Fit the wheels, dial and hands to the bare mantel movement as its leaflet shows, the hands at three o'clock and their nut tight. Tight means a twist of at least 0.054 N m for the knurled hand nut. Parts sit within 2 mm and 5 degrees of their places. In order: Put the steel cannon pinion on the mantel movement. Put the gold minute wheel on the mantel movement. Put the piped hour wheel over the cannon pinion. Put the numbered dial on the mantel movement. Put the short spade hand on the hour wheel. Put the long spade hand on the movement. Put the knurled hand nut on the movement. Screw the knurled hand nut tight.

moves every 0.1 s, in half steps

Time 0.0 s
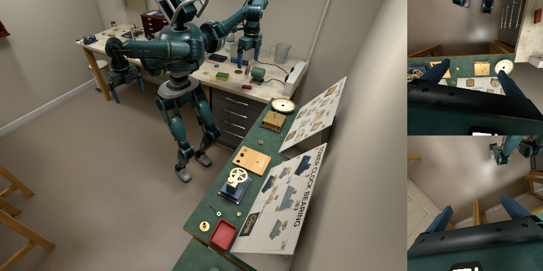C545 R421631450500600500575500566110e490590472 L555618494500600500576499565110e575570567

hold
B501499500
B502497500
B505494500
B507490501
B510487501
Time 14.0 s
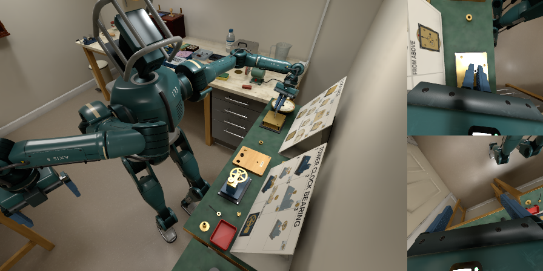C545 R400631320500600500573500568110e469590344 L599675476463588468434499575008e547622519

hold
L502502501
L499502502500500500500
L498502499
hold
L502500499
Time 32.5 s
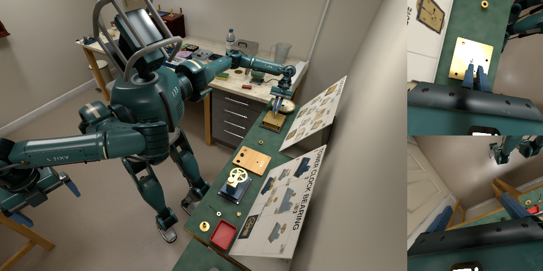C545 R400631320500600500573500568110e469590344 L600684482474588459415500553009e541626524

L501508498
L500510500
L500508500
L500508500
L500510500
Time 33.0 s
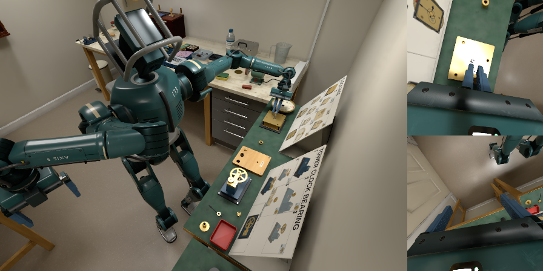C545 R400631320500600500573500568110e469590344 L600686482474588459415500553009e542625524

L500510500
L500510500
L500510500
L500508500
L500506500
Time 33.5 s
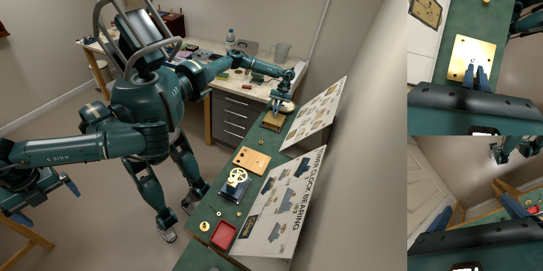C545 R400631320500600500573500568110e469590344 L600689482474588459415500553009e542625523

L500506500
hold
L500500500
hold
hold
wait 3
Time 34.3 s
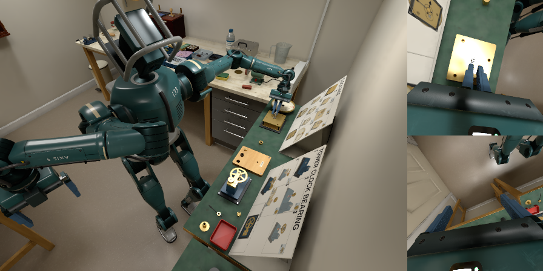C545 R400631320500600500573500568110e469590344 L600689482474588459415500553009e542625523

L500500500500500500510
L500500500500500500508
hold
L500494500
L500486500
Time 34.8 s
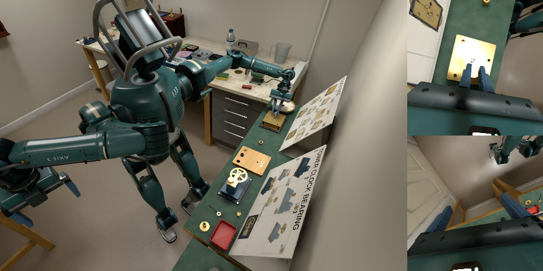C545 R400631320500600500573500568110e469590344 L600688482475588459415500553017e542625523

L499464502505500497500
L501440502512500493513
L499432498525498486500
L496436493540496476500
L484454475549490474500e490500508
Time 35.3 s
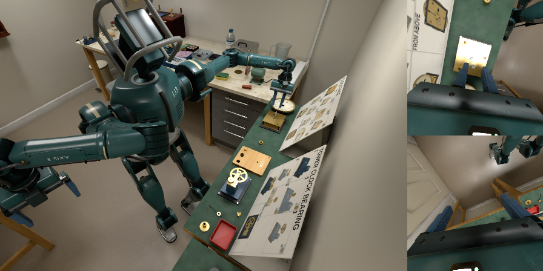C545 R400631320500600500573500568110e469590344 L599673481489597480414500551030e539625526

L470478452546484477500e500500500
L457492430531478484500
L445498414517474492500
L437502406507472498500
L435500403500472500500
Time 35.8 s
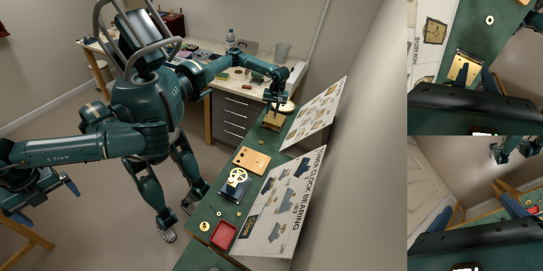C545 R400631320500600500573500568110e469590344 L585671460501600501405500530030e542623523

L436500401498472501500
L436500401498472501500
L436500401499472502500
L436500401499472502500
L436500401498470501500
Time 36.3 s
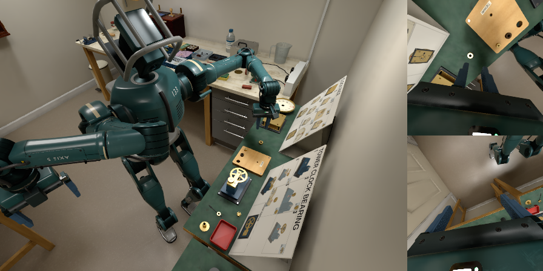C545 R400631320500600500573500568110e469590344 L567671433500600501400500505030e555618510

L436500401498470499500e551470414
L436498401500472500500e551468406
L436498401500472500500e544470392
L436502401498472501500
L436500401498470501500
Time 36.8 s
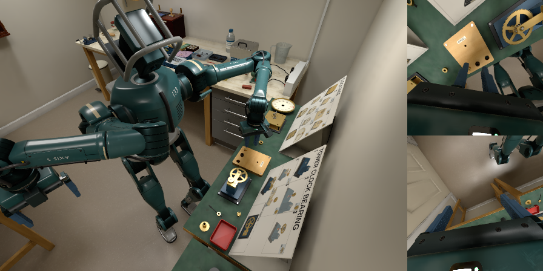C545 R400631320500600500573500568110e469590344 L549671407500600500402500478030e568610483

L435498403498470501500
L435500403500472500500
L436500401500472500500e496482379
L436500401498472501500e484482379
L438498402498472499500
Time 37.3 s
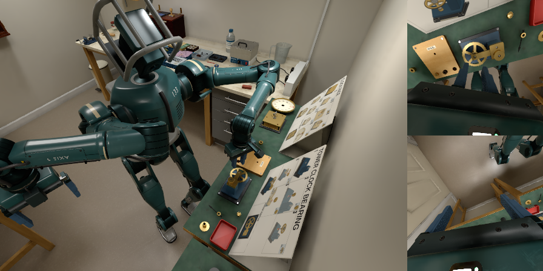C545 R400631320500600500573500568110e469590344 L532671381500600500412500453030e569606449

L437500404498472499500
L435500403498472499500
L436498401498472501500
L438500402499472502500
L437502404500472500500
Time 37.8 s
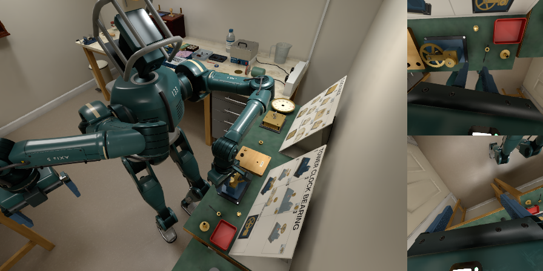C545 R400631320500600500573500568110e469590344 L514671354500600501427500432030e556606420

L439510404498472499500
L441524407498474499500
L450544420498478499500
L462560436498482499500
L478564459498488499500
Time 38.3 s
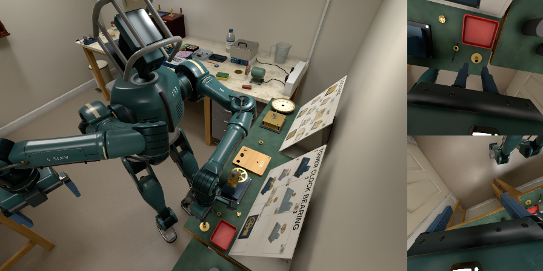C545 R400631320500600500573500568110e469590344 L499682333500600501443500418030e537613399

L491558479498494499500
L500542492
L502524499
L502510499
hold
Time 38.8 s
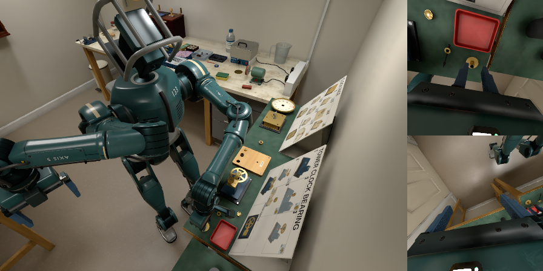C545 R400631320500600500573500568110e469590344 L498690331500600500444500417030e533619397

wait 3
L499500502
L499504504
L496510507
L495514511
L495520511
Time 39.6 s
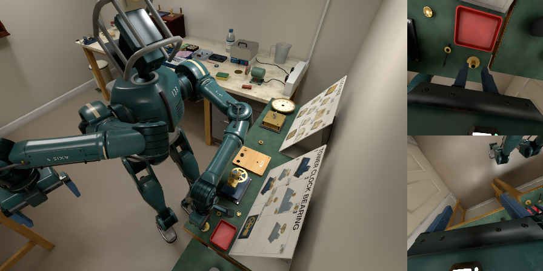C545 R400631320500600500573500568110e469590344 L498692333500600500444500417030e534620397

L495526509
L496528505
L499526504
L499522502
L500518500
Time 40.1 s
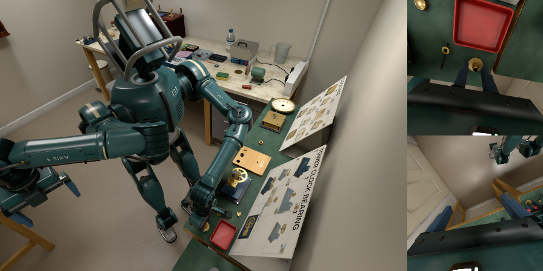C545 R400631320500600500573500568110e469590344 L497698334500600500444500417030e534623398

L500510500
L500504500
L500502500
L500502500500500500470
hold
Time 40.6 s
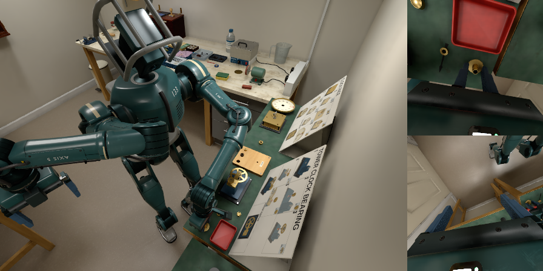C545 R400631320500600500573500568110e469590344 L497700334500600500444500417025e534624397

hold
hold
hold
hold
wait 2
L500490500
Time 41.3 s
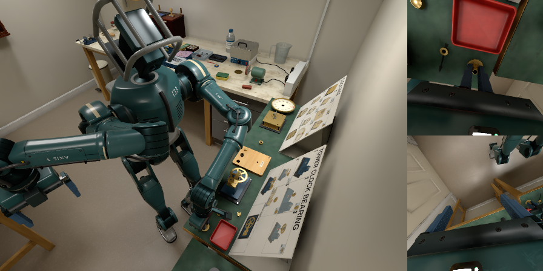C545 R400631320500600500573500568110e469590344 L497700334500600500444500417014e534624397

L501478502
L508452510500498500500
L516428523
L531414544500498500500e548434536
L546412565502496501500e563432557
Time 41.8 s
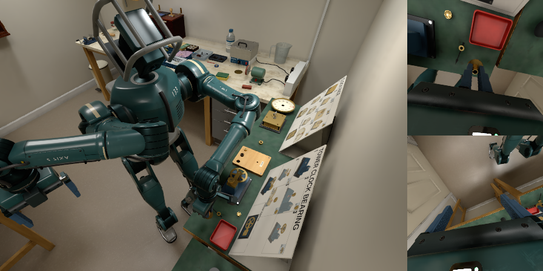C545 R400631320500600500573500568110e469590344 L502683341500600499445499416014e541614402

L558414582502496501500e572442576
L564422592502496501500
L567446597502494501500
L568472598502494501500
L570490598502496501500
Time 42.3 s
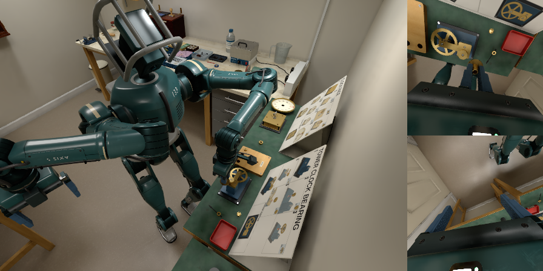C545 R400631320500600500573500568110e469590344 L520668366500600499449499414014e560603427

L570498598502496501500
L568500598502494499500
L568502598502494499500e530500618
L570502600502496501500
L570502600500496500500
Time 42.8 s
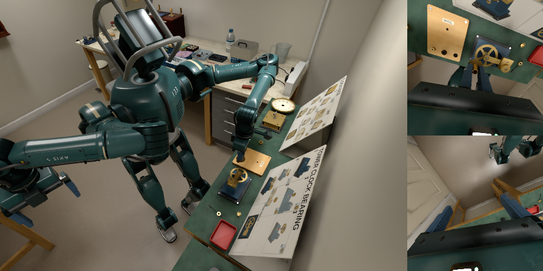C545 R400631320500600500573500568110e469590344 L539668393500600499453500412014e569604458

L570502598500494500500
L568502598502494501500
L568500598502494499500
L568500598502496499500
L568500598502496501500
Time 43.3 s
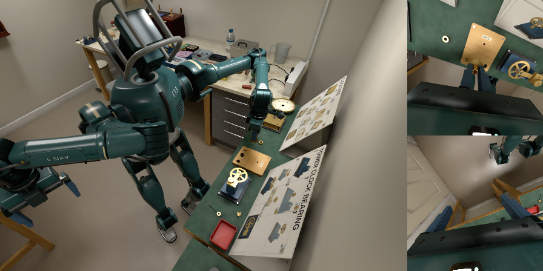C545 R400631320500600500573500568110e469590344 L558668419500600500457500409014e565611492

L568502598500494500500
L568502598501494498500
L568500598502496499500
L568500598502496501500
L568500598502494501500
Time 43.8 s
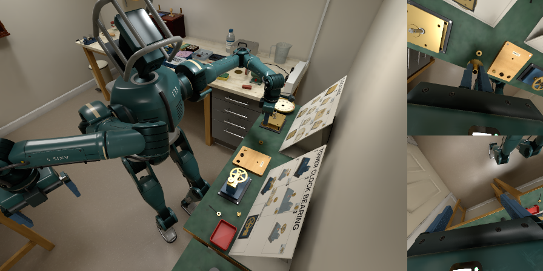C545 R400631320500600500573500568110e469590344 L576668445500600499462499408014e552619515

Re498500499 L568502598502494499500e457528544
L569502596501494498500
L568500593
L564502592502496501500
L553506577502496499500
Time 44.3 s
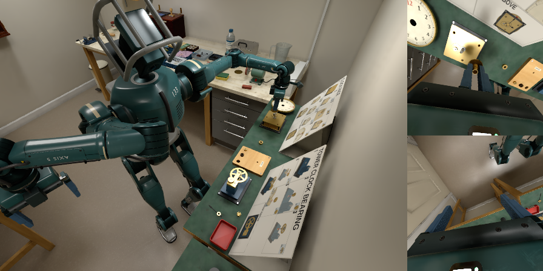C545 R400631320500600500573500568110e469590344 L594669471499600500466500406014e542624524

L542512557501496498500
L528522535
L514530516
L505524505e501508498
L500512500
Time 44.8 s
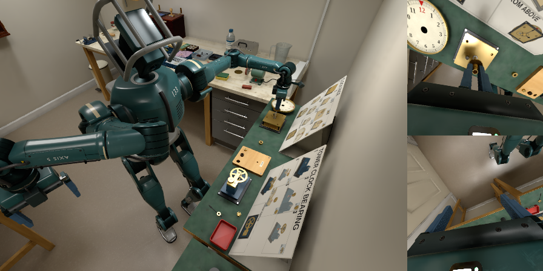C545 R400631320500600500573500568110e469590344 L600674477500600500467500405014e540625525

L500504500
hold
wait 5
L500502500
L500506500
L500510500
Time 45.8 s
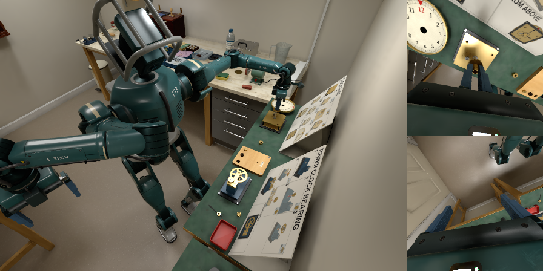C545 R400631320500600500573500568110e469590344 L600675477501600500467500405014e540625525

L500510500
L500510500
L500512500
L500512500
L500510500
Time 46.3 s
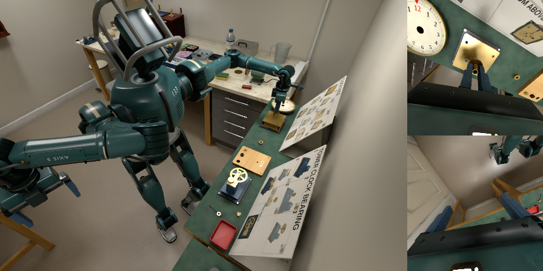C545 R400631320500600500573500568110e469590344 L600678477500600500468500405014e540625525

L500510500
L500510500
L500510500
L501508498
L500504500
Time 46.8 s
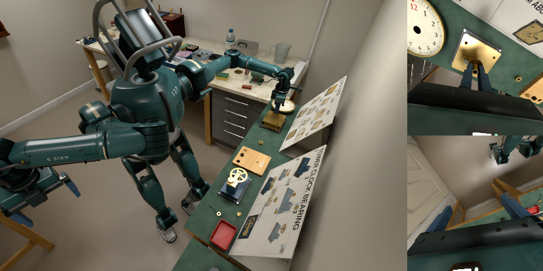C545 R400631320500600500573500568110e469590344 L600681477500600500468500405014e540625525

hold
L498500501
L498502499
hold
L502502501
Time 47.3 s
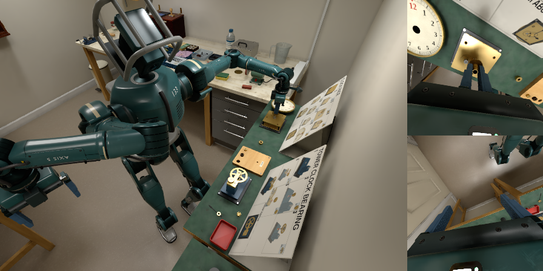C545 R400631320500600500573500568110e469590344 L599681477501600500468500405014e540625525

hold
L498500499
L498500499
L500500500
L502502501
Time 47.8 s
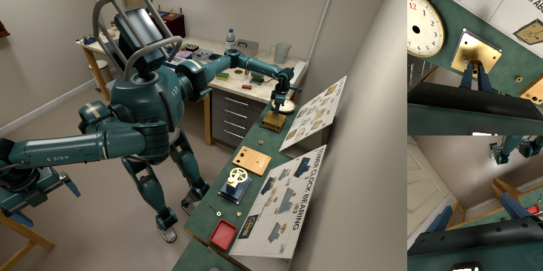C545 R400631320500600500573500568110e469590344 L599681477500600500468500405014e540625525

hold
hold
L498500499
L498502499
L500508500
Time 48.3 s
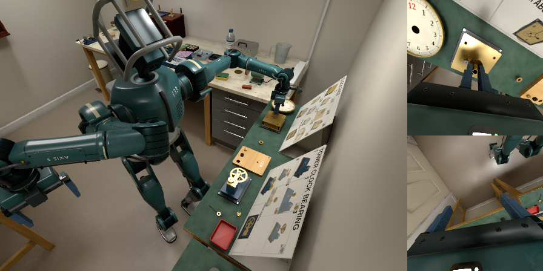C545 R400631320500600500573500568110e469590344 L599682477501600500467500405014e540625525

L500512500
L500512500
L500510500
L500510500
L500510500
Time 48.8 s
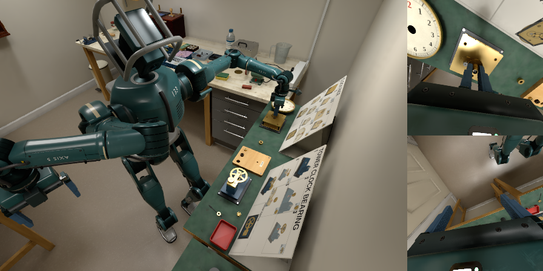C545 R400631320500600500573500568110e469590344 L599685477500600500468500405014e540625525

L500510500
L500510500
L500508500
L500506500
L500506500
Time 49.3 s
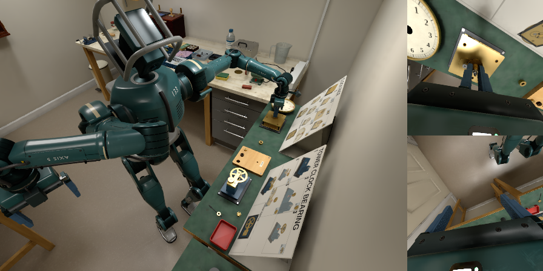C545 R400631320500600500573500568110e469590344 L599687477500600500468500405014e541625525

L500506500
L500504500
hold
hold
L500500500
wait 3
L500500500500500500510
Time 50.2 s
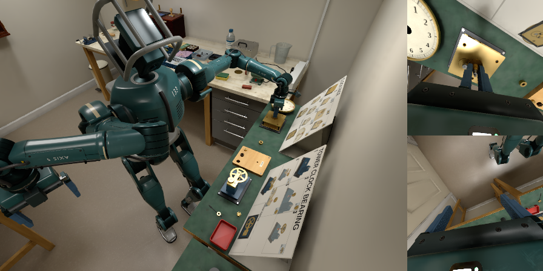C545 R400631320500600500573500568110e469590344 L599688477500600500468500405014e541625525

hold
hold
hold
L500498500
L500492500
L500478500
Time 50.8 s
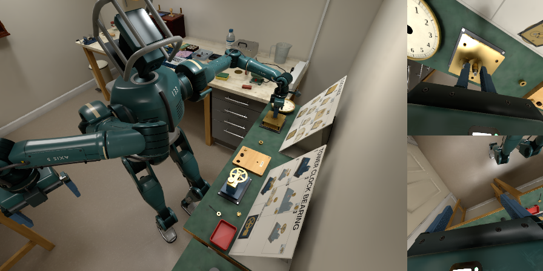C545 R400631320500600500573500568110e469590344 L599687477500600500468500405024e540625525

L500456500
L504446501500498500500
L511454507500494500500
L524472517500486500500
L543490531502474501500
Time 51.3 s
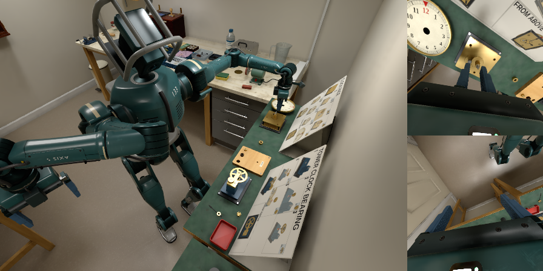C545 R400631320500600500573500568110e469590344 L603676480501600499475500403024e541624525

L561504542502464501500
L575518550500456500500
L577528552500454500500
L566538547502460501500
L551542535502470499500
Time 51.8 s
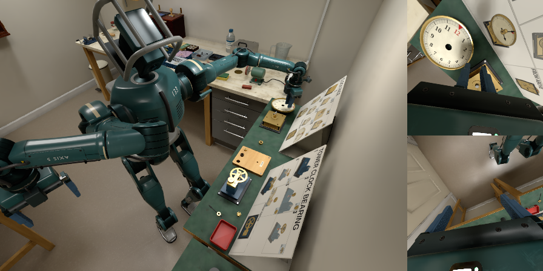C545 R400631320500600500573500568110e469590344 L622683492499600500513500401024e550620517

L530540521501482498500
L514532510501492498500
L505520504
L502512501
hold
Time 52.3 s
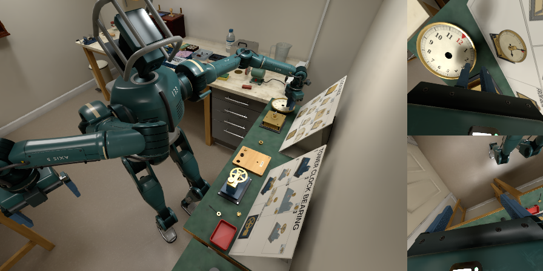C545 R400631320500600500573500568110e469590344 L625689494500600500519500402024e553620513

hold
hold
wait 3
L499504502
L501510502
L505516504
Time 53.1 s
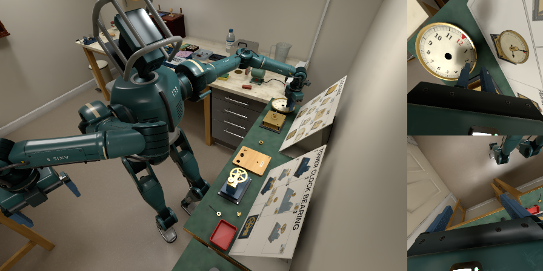C545 R400631320500600500573500568110e469590344 L625690494500600500518500402024e553620513

L505518504
L501520502
L499520502
L500518500
L500512500
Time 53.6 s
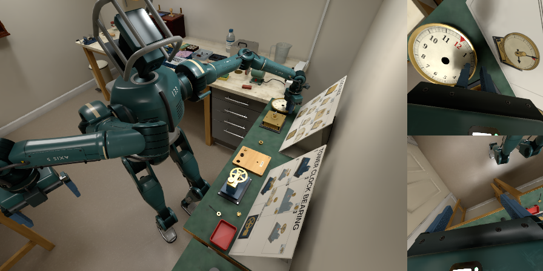C545 R400631320500600500573500568110e469590344 L625696495500600500518500402024e554620511

L500506500
hold
hold
L500500500500500500477
hold
hold
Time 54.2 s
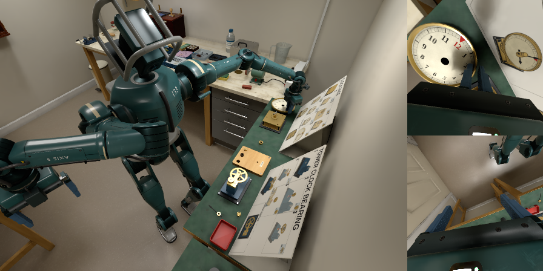C545 R400631320500600500573500568110e469590344 L625696495500600500518500402010e555620511

hold
hold
hold
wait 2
L500492500
L499480498
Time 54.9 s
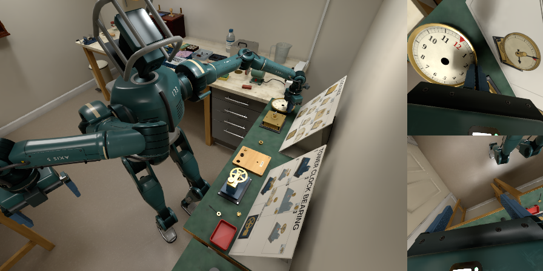C545 R400631320500600500573500568110e469590344 L625695495500600500518500402004e554620511

L492454490500502500500
L483432479502504501500
L469418460502508501500
L454418440502512501500
L442436424502516501500e483508516
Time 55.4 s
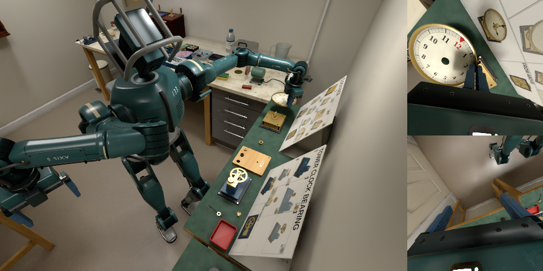C545 R400631320500600500573500568110e469590344 L617676484501600501511501401004e549620517

L434458415503518503500e490508508
L433480413503518503500e496502501
L435494414502518501500e504496495
L443506428502516501500e506498493
L457514447501512502500
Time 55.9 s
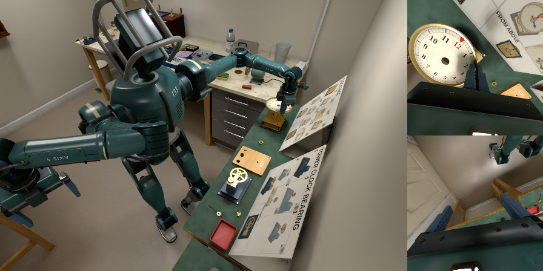C545 R400631320500600500573500568110e469590344 L601673464501600503496503400004e549621518

L474518468
L488516484
L495512495502502501500
L499508498
hold
